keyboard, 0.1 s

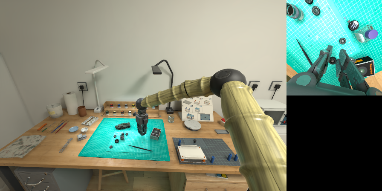R -9 576 685, 1 100 0, 81 0 58, 21. Base. Camera 645, 0 38 92, 100 0 0

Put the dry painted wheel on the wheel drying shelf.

> d21 r1 s12 e2 x21
